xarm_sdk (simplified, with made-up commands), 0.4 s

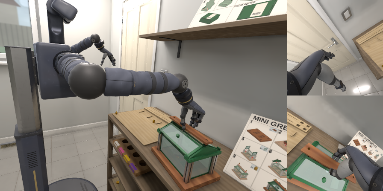R 452 -600 203, 1 1 -100, 97 -23 0, 31, tips 15 22 124, 24 69 125, 6 69 125, -10 42 56, -22 42 51. L 456 259 388, 0 0 -100, -100 0 0, 96, tips 15 12 123, 21 -106 124, 4 -106 125, -13 -107 122, -28 -104 102. Base. Camera -79 -930 484, 60 75 -26, 79 -61 8
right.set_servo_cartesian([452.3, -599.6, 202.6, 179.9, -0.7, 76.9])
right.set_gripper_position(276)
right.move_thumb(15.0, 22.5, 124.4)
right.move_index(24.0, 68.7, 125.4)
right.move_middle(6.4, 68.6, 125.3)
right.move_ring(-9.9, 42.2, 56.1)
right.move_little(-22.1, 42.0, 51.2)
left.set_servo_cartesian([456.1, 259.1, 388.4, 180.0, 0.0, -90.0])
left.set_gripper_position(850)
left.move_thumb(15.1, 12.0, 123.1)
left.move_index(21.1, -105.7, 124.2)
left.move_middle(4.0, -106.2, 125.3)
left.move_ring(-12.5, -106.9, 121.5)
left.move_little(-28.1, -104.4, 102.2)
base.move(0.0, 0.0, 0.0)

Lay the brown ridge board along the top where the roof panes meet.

right.set_servo_cartesian([452.6, -599.8, 192.7, 179.8, -0.6, 76.9])
right.set_gripper_position(146)
right.move_thumb(16.1, 37.7, 121.2)
right.move_index(23.4, 61.3, 123.3)
right.move_middle(6.1, 60.1, 122.2)
right.move_ring(-10.0, 41.5, 56.2)
right.move_little(-21.4, 41.3, 51.9)
left.set_servo_cartesian([456.1, 259.2, 388.3, 180.0, 0.0, -90.0])
